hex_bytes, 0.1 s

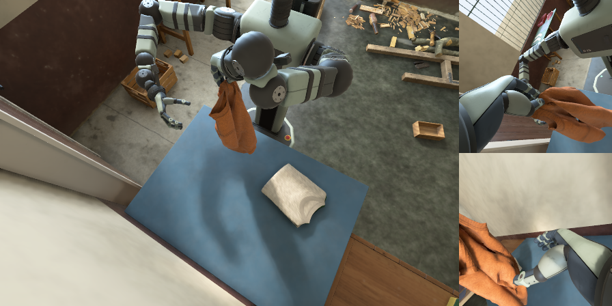R -189 635 406, 95 18 -25, -26 2 -97, 74, tips 13 -4 104, 18 82 105, 3 84 105, -10 83 102. L -23 441 377, -6 100 3, 51 6 -86, 0, tips 16 -40 102, 18 -51 106, 3 -48 105, -11 -42 102. Base. Camera 1748, -4 93 37, 100 5 0

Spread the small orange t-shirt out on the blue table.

81483F85486F8298053C07FB85E8017FF7C88008007E18008017EE8007FD804801800800800FFF800800800800800800800800800800800800800800800
